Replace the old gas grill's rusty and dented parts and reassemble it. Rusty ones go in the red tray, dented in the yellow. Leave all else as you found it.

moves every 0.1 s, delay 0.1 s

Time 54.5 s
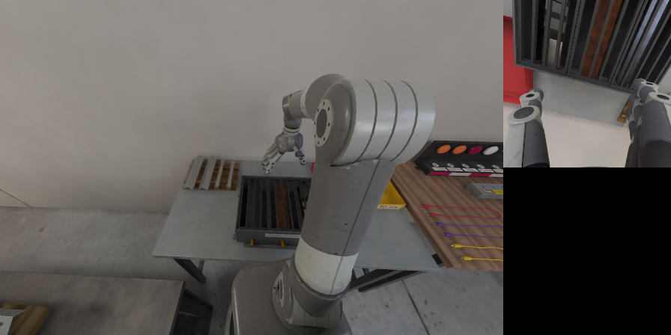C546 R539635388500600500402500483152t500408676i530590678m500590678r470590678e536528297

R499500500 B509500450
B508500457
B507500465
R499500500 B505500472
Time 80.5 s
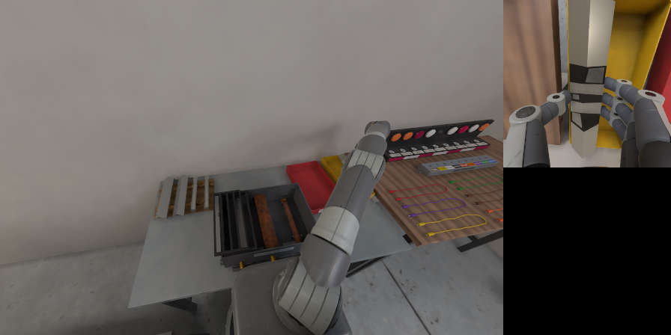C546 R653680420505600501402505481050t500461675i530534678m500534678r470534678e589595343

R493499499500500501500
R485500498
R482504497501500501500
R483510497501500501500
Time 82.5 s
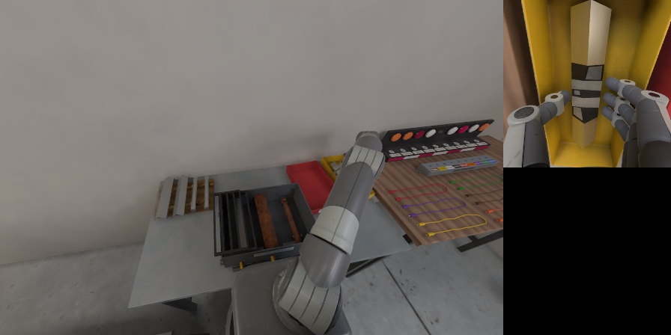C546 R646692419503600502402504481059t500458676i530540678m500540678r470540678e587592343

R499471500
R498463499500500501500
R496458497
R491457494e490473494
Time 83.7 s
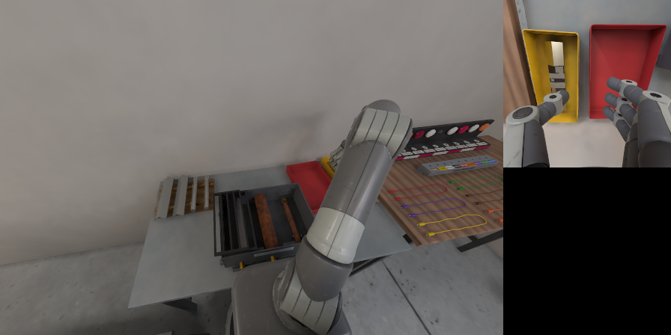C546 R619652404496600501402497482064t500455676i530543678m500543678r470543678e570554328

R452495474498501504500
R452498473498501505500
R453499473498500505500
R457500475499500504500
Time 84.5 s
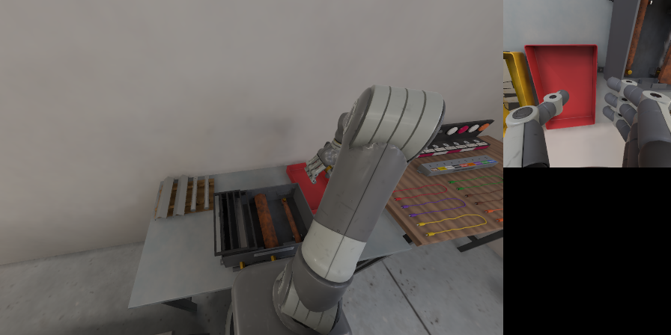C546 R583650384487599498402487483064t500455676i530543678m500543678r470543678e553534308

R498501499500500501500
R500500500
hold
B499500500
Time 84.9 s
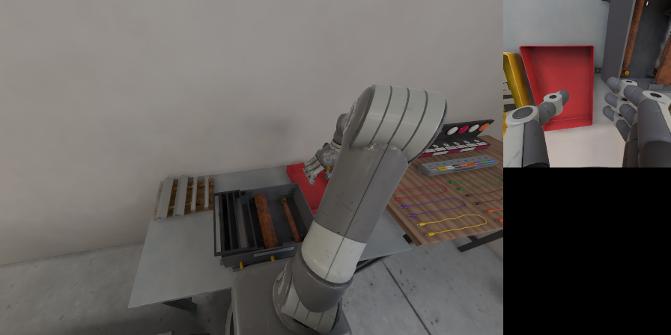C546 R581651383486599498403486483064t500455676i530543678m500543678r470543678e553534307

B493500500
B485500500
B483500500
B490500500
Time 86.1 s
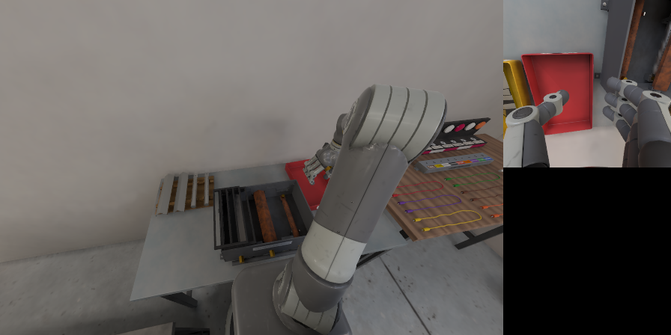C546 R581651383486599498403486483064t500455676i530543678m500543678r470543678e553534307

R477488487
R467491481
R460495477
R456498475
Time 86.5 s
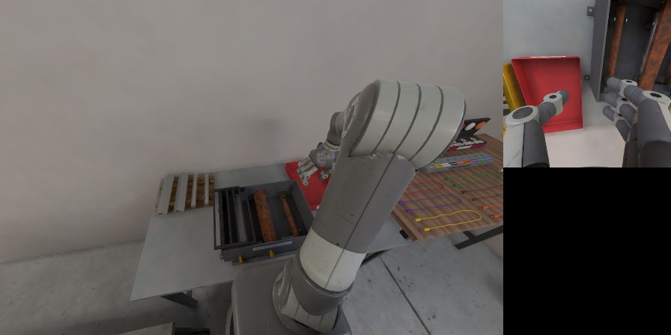C546 R570646376486599498402486483064t500455676i530543678m500543678r470543678e548530300

R455500474
R455501474
R455503474
R456504475
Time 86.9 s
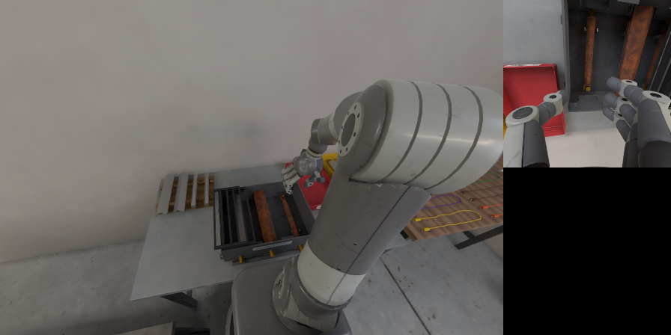C546 R550646365486599498402486483064t500455676i530543678m500543678r470543678e540525287

R457505476
R459506476
R462508478
R467510481
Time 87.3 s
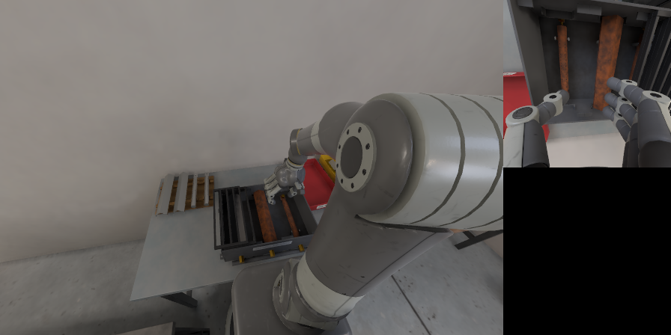C546 R531649354486599498402486483064t500455676i530543678m500543678r470543678e535523276

R471515485
R475520487
R483525492
R492526497
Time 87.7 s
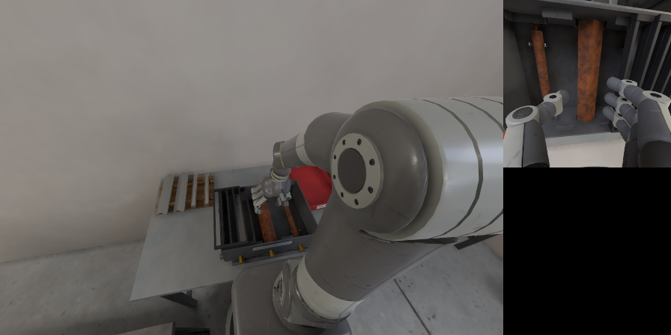C546 R519657347486599498402486483064t500455676i530543678m500543678r470543678e533523274

R497522499
R499517499
R499509499
R500502500
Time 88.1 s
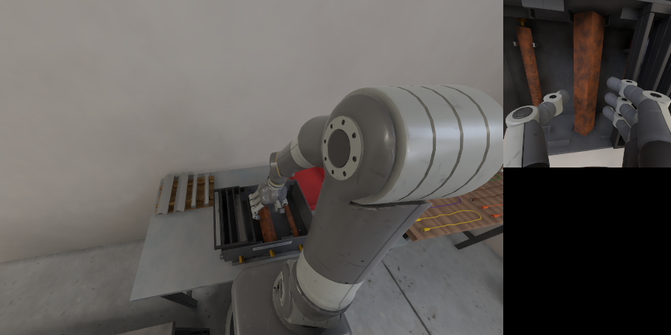C546 R517666347486599497402486483064t500455676i530543678m500543678r470543678e534524282

hold
hold
hold
R500508499
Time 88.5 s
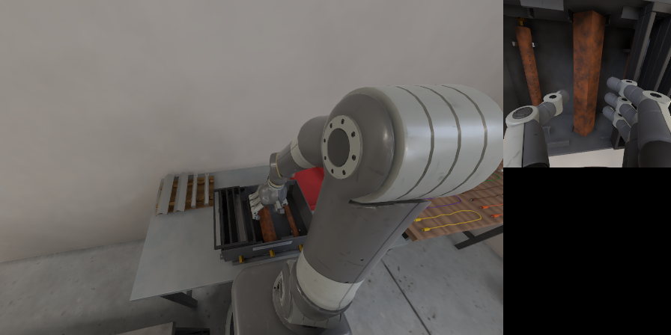C546 R517666347486599498403486483064t500455676i530543678m500543678r470543678e534524282

R501517497
R500520498
R500519499
R500516499
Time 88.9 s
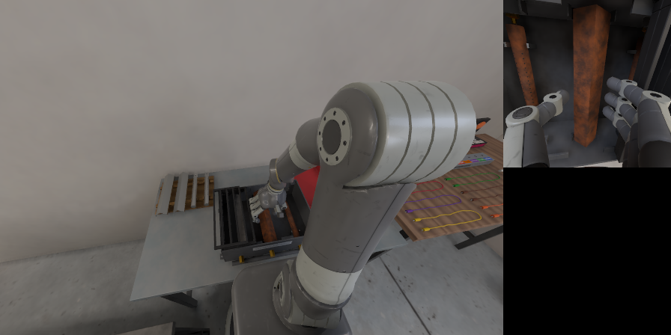C546 R517673346486599498403486483064t500455676i530543678m500543678r470543678e534525288

R500511500t500504500i500496500m500496500r500496500
R500506500t500512500i500488500m500488500r500488500
hold
Rt500511500i500502500m500502500r500502500
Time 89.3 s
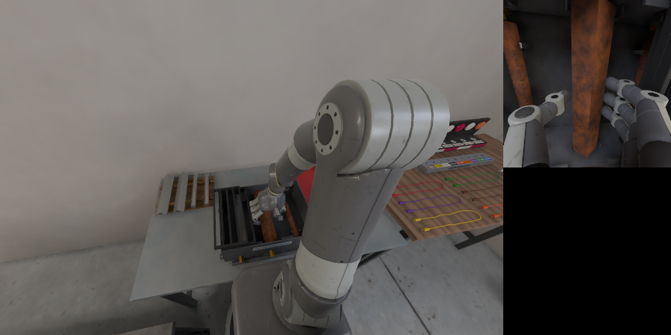C546 R517677346486599498403485483054t500461676i530538678m500538678r470538678e535527293

R502501500t500506498i500498499m500498499r500498499
Rt500517495i500491498m500491498r500491498
Rt500525491i500482496m500482496r500482496
R500499500t500525491i500482496m500482496r500482496
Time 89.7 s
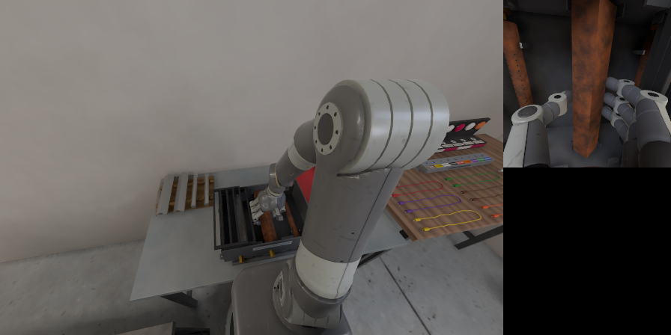C546 R517677346486599498403485483051t500464675i530538678m500538678r470538678e535527293

R500492500t500528491i500481496m500481496r500481496
R500484500
R501477500
R500473500t500528490
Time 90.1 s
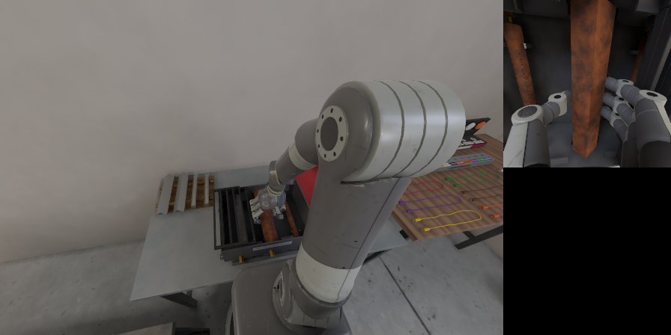C546 R517673346486599498403486483050t500463676i530537678m500537678r470537678e535526290

R500465501
R502461502
R513467509
R524477519499499499500
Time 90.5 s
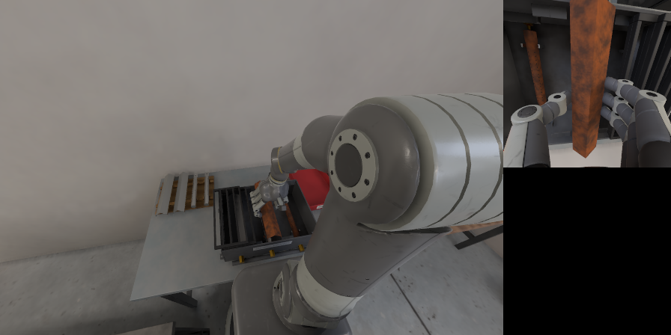C546 R518657347486599498403486483050t500463675i530536678m500536678r470536678e533523276

R534487528499499498500
R540494532500499498500
R542497532501499498500
R543499533501499498500
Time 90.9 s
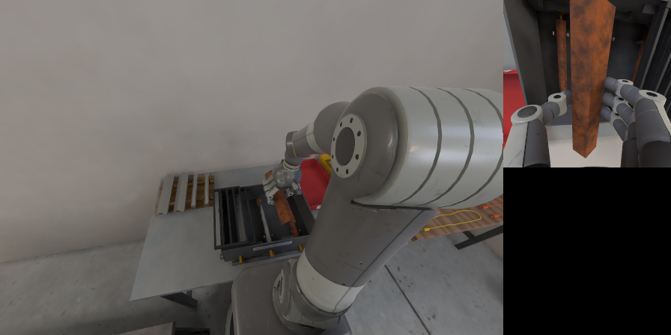C546 R534652359488599498403488481050t500463676i530536678m500536678r470536678e535524280

R542500533501499497500
R542501533501499497500
R542502533501499498500
R542503532501498498500
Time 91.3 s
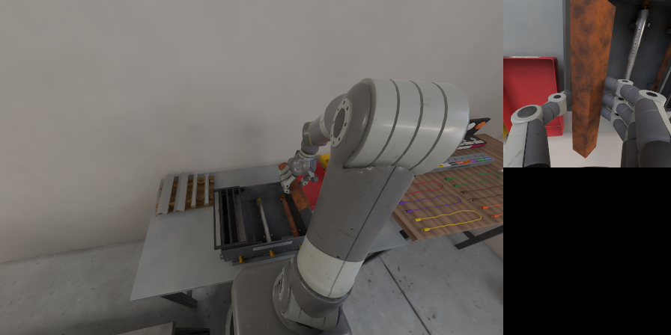C546 R550653372491600498403491480050t500463676i530536678m500536678r470536678e541527294

R542505532501498497500
R542506532501499497500
R541508532501499498500
R541510532501499498500
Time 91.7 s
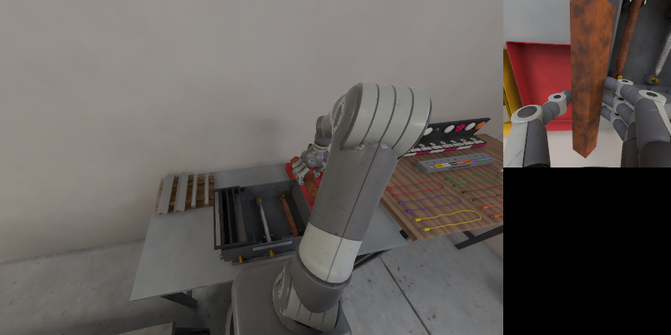C546 R572655388494600498403494477050t500463676i530536678m500536678r470536678e548533308

R540513531502499497500
R539516531502499497500
R537522529501499498500
R534528526501499498500
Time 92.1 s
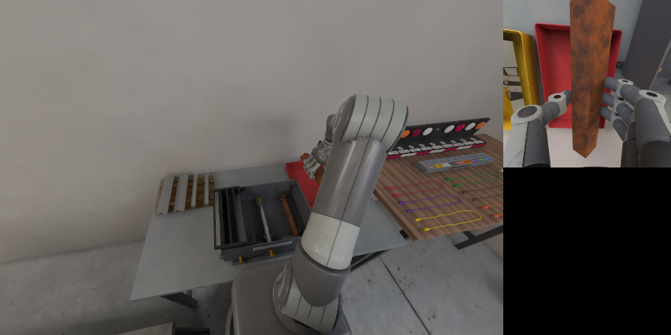C546 R590662402497600499403497475050t500463676i530536678m500536678r470536678e556543322

R526533521
R517534514
R508527507502500499500
R502518503
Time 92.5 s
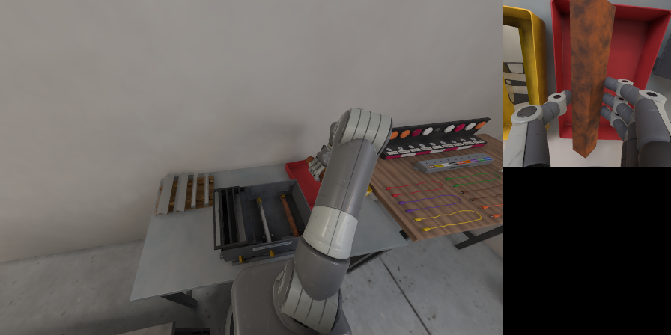C546 R600677410498600499403498474050t500463676i530536678m500536678r470536678e564556333

R499508500
hold
hold
R499499500
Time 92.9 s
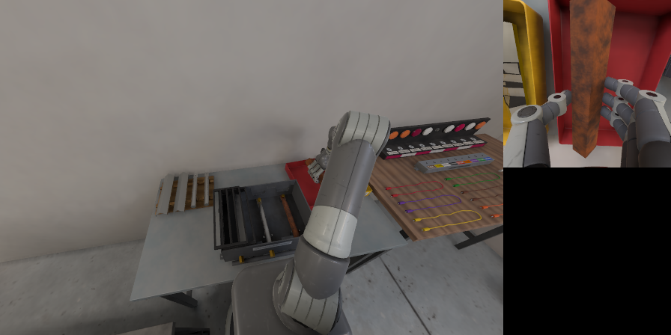C546 R601680410499600500403499474050t500463676i530536678m500536678r470536678e566558335

hold
hold
hold
R495502495
R490507491500501500500
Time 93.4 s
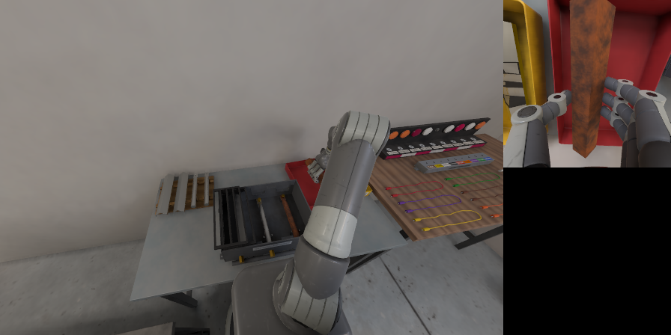C546 R600681410499600500403499474050t500463676i530536678m500536678r470536678e565558335

R492516493
R497525498
R500525500
R501518500
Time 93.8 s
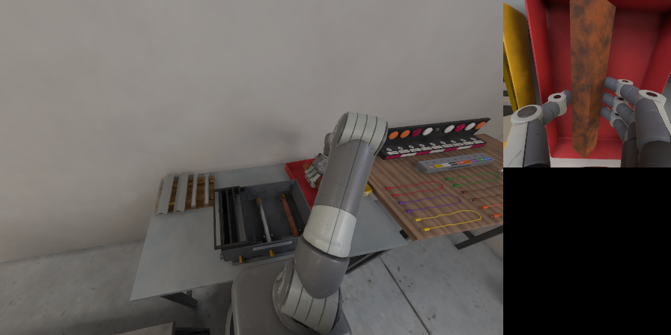C546 R597689408499600500403499475050t500463676i530536678m500536678r470536678e565559336

R500513499
R500511500t500522493i500487497m500487497r500487497
R500507500t500508498i500496499m500496499r500496499
R500502500t500499500i500501500m500501500r500501500
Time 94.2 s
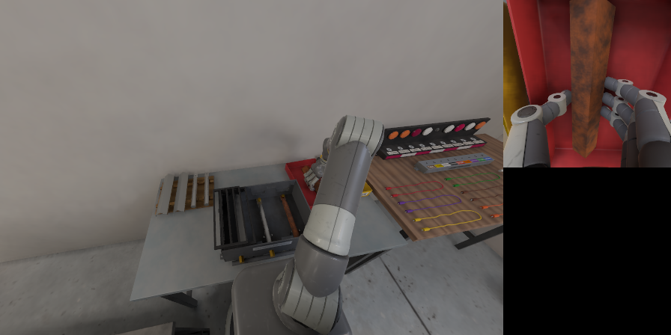C546 R598695408499600500403499475050t500463675i530536678m500536678r470536678e567563338

Rt500498500i500502500m500502500r500502500
Rt500497500i500503500m500503500r500503500
Ri500503500
Rt500498500
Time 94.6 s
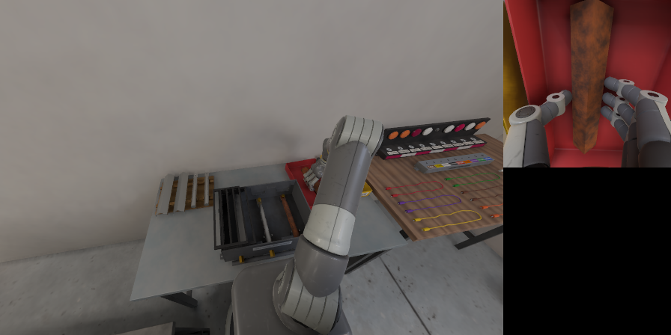C546 R598695408499600500403499475055t500460675i530538678m500539678r470539678e567563338

R500499500t500498500
R500492500
R500484500t500498500
R500476500
R499471499
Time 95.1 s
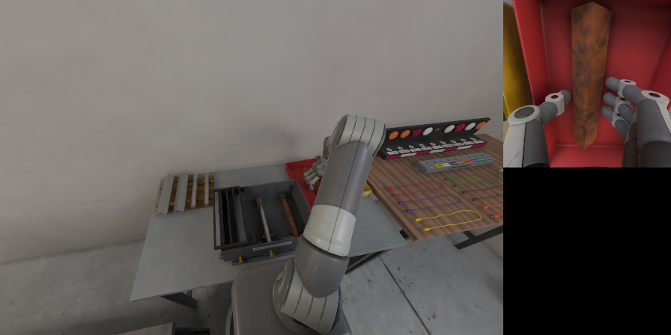C546 R598692408499600500403499475058t500458675i530540678m500540678r470540678e566561337

R499464499
R497459497499501499500
R492458493
R487461487500500499500
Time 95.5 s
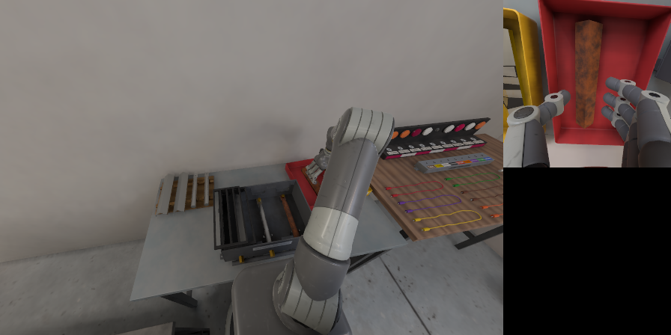C546 R597676407499600500403500476059t500458675i530540678m500540678r470540678e563554331

R482466481500501498500
R478471476500501498500t500504500i500496500m500496500r500496500
R472476472500501498500t500511500i500488500m500488500r500488500
R468480467500501497500t500511500
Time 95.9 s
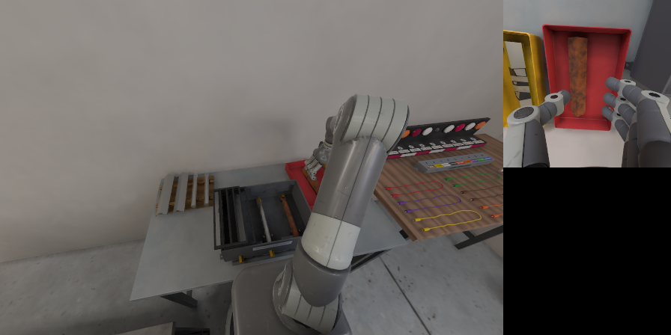C546 R589661399502600501403502477058t500458675i530540678m500539678r470540678e555542320

R465484464500501497500t500502500i500499500m500499500r500499500
R463488462500502497500t500511498i500495499m500495499r500495499
R463492461499502496500t500502500i500499500m500499500r500499500
R462494461499501496500t500511498i500493499m500493499r500493499
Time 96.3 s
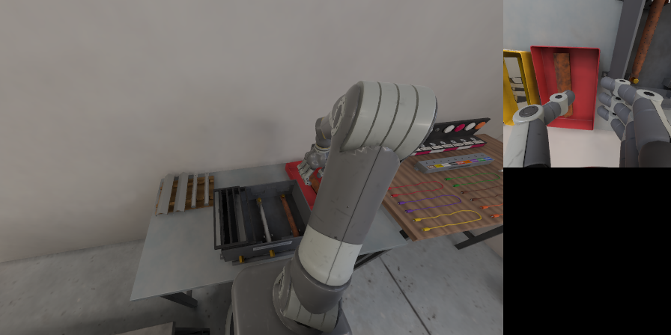C546 R577654386506600502403507478042t500466675i530532678m500531678r470531678e545531303

R462497461500501497500t500500501i500498500m500498500r500498500
R462499461500502497500t500506499i500497500m500497500r500497500
R463502462500502497500t500514496i500493498m500493498r500493498
R465506464500501497500t500498501i500501501m500501501r500501501
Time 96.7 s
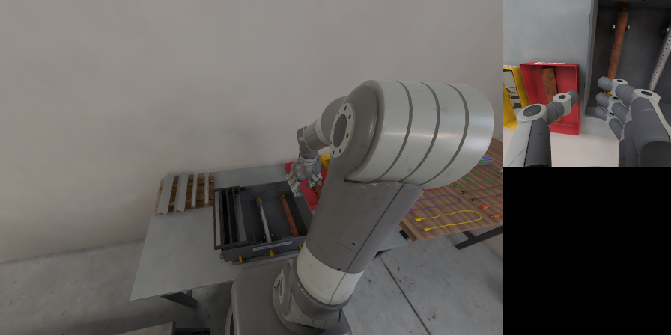C546 R560652368513599503403513481031t500472675i530527677m500527677r470527677e537525285

R473514471499501497500t500494502i500502501
R482522480499501498500
R492532491
R500537498
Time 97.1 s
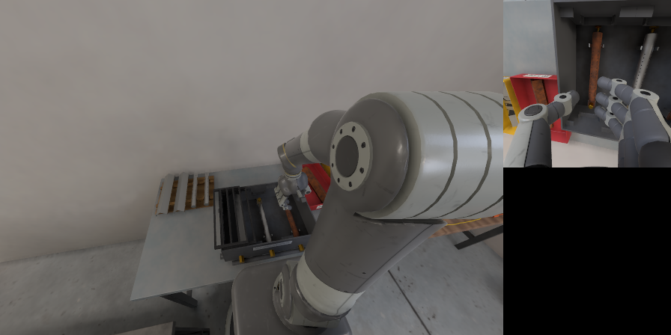C546 R546658353518598503403519483031t500473675i530527678m500527678r470527678e534524278

R503536501
R503531500
R502524500
R502517500
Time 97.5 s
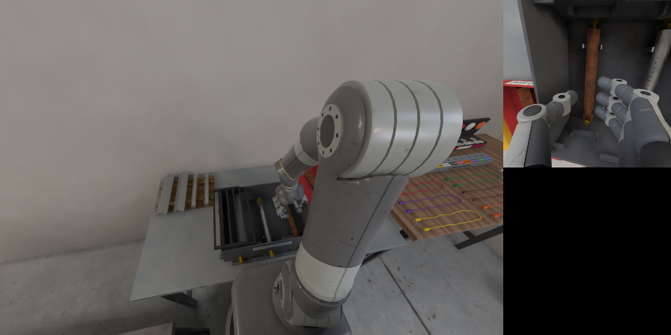C546 R546674353518598502403518483033t500471676i530527678m500527678r470527678e535526292

R501509500
R500503500
hold
hold
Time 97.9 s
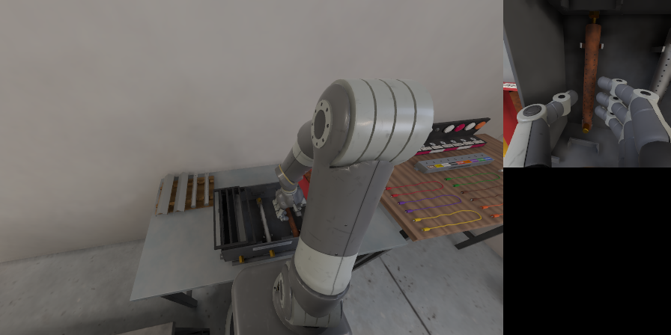C546 R547678353518598503403518483033t500471676i530527678m500527678r470527678e535528297

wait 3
R500503505
R499507510
R499512508
R500516502
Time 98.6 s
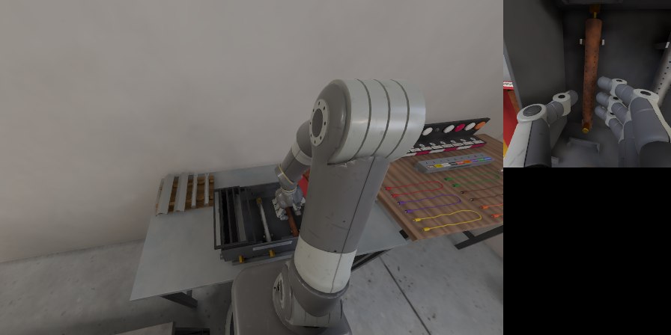C546 R546680355518598503403518483033t500471676i530527678m500527678r470527678e535529300

R500514500
R500510500t500504500i500496500m500495500r500495500
R500506500t500512500i500488500m500488500r500487500
Rm500488500r500488500
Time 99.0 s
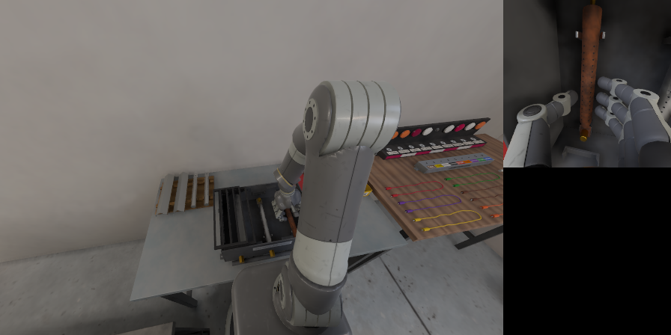C546 R546685356518598503403518483033t500471676i530527678m500527678r470527678e535531306

Rt500504499i500498499m500497499r500498499
Rt500513494i500496497m500495497r500495497
R500501500t500524488i500490495m500489494r500489494
Rt500527487i500486495m500486494r500486494
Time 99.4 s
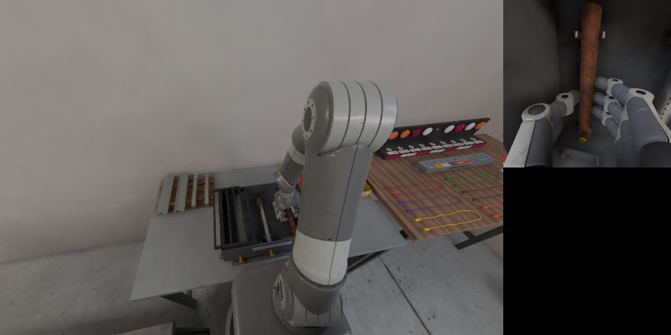C546 R546686356518598503403518483021t500477676i530521678m500521678r470521678e535532307

Rm500485494r500486494
Rt500526488i500485495m500484494r500484494
R500498500
R500493499
R501486498
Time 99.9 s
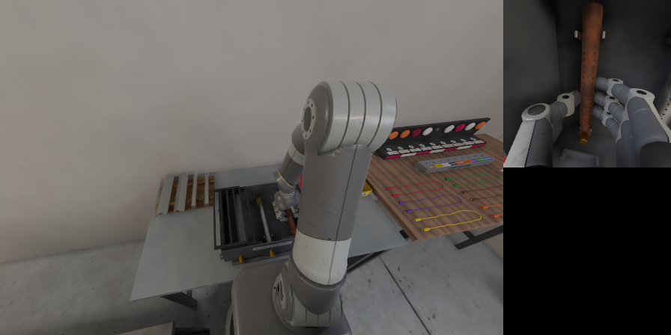C546 R546686356518598503403518483018t500479675i530521678m500520678r470520678e535532307

R501482498
R500481498
R500481499
R499479500
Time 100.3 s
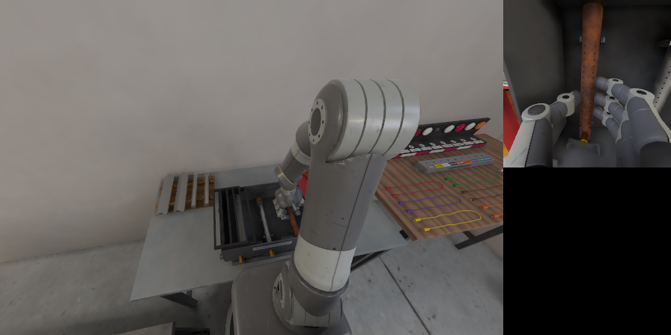C546 R546679355518598503403518483018t500479675i530521678m500520678r470520678e535529299

R498472500
R498465500
R497459499500500500500
R495458499
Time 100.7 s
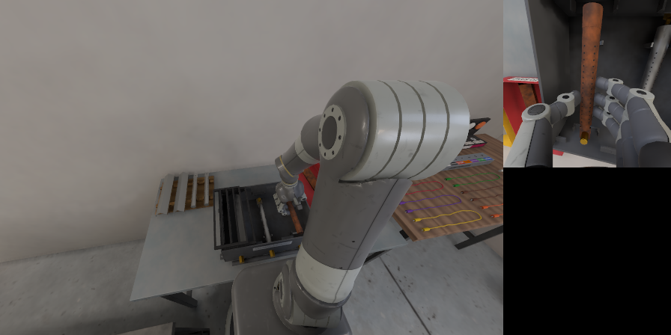C546 R546667355518598503403518483018t500479675i530521678m500520678r470520678e535525287

R484464498499498501500
R471473496499497502500
R461482494499496502500
R456489492499494503500
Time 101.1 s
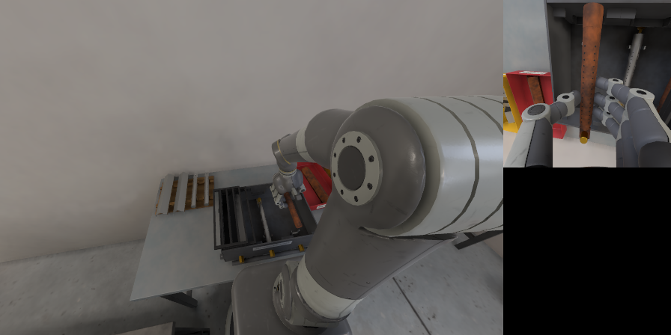C546 R541653354517599503403517481018t500479675i530521678m500520678r470520678e533523273

R452493491498494503500
R449495491498494503500
R447496491499493504500
R447497491499493504500
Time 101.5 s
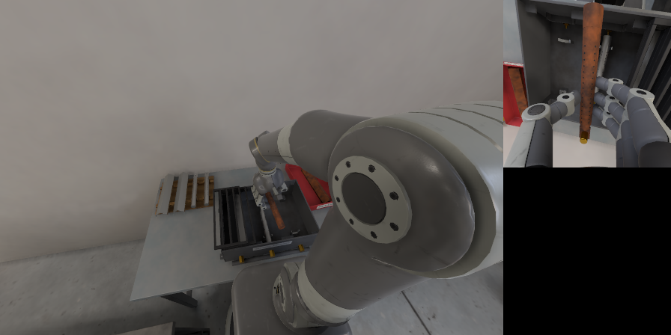C546 R517648350512599503405513472018t500479675i530521678m500520678r470520678e532523270

R448499490498494504500
R448500491498493504500
R451500492499494504500
R457500493499495504500
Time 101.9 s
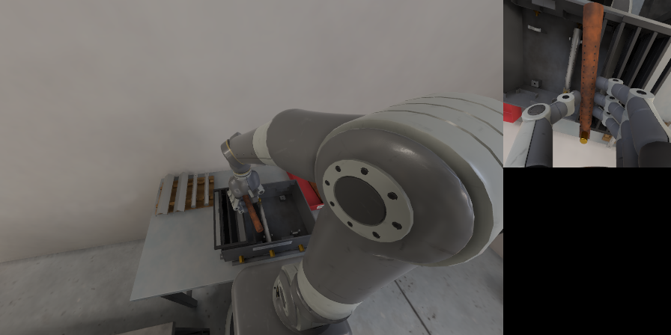C546 R494647346507600502408507461018t500479675i530521678m500520678r470520678e530523273

R469501495499496503500i500484494
R481501497499497503500
R491501498
hold
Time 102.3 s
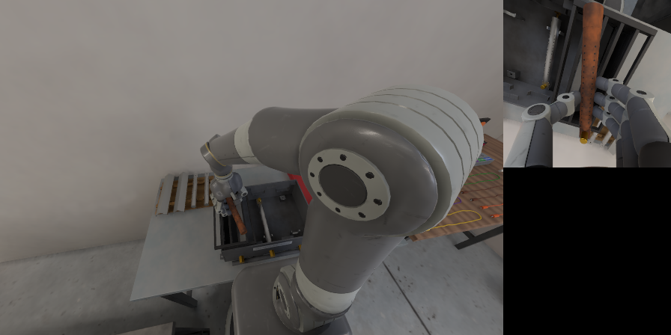C546 R479648343503600501410503456018t500479675i530521678m500520678r470520678e528524277

hold
hold
hold
R501505501499500502500
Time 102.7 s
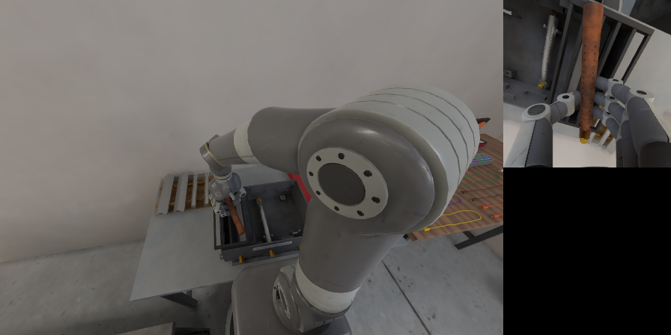C546 R479648343502600501411502455018t500479675i530521678m500520678r470520678e527524278

R502511501498499504500
R502513501498499504500
R501510500
R500507500
